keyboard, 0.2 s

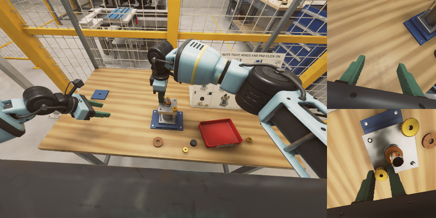R -9 415 398, 0 100 0, -16 0 -99, 26. L -272 433 338, 48 77 42, 66 0 -75, 64. Base. Camera 558, 0 78 62, 100 0 0

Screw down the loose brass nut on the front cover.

R> z12
